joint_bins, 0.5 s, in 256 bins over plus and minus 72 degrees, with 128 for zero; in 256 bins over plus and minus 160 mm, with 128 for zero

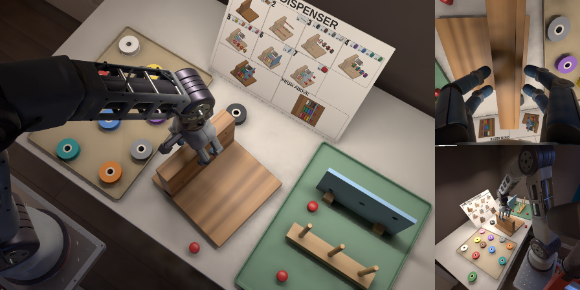R joints 26 15 121 0 44 -105, 702 -192 149, 1 0 -100, 19 98 0, 53, tips 18 -34 146, 18 35 147, -18 35 147, -18 -34 146. Torso joints 342. Base. Camera 413 -458 1124, 30 22 -93, 56 -83 -1

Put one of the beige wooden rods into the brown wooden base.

142 127 119 147 146 119 107 128 128 128 128 128 128 128 128 128 128 128 128 128 128 128 128
